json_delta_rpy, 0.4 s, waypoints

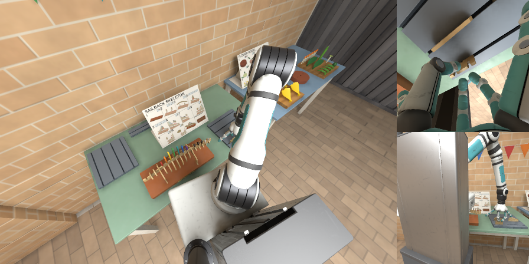R 386 -294 72, 0 0 -100, -97 -25 0, 23, tips 0 -19 147, 113 -37 129, 11 16 147, -12 16 147, -113 -37 129. Base. Camera 7 155 913, 51 -23 -83, -41 -91 0

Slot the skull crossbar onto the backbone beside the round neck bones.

{"arm": {"position": {"x": -1.2, "y": 2.0, "z": -16.0}, "rotation": {"roll": 0.2, "pitch": -0.3, "yaw": 0.2}, "grip": 0.08, "thumb": {"thumb_x": 0.0, "thumb_y": 5.4, "thumb_z": 0.0}, "index": {"index_x": -0.7, "index_y": -0.1, "index_z": 0.9}, "middle": {"middle_x": -3.1, "middle_y": -4.1, "middle_z": 0.0}, "ring": {"ring_x": 3.1, "ring_y": -4.1, "ring_z": 0.0}, "little": {"little_x": -0.3, "little_y": 0.3, "little_z": -0.4}}, "base": {"forward": 0.0, "left": 0.3, "turn_left": 0.0}}
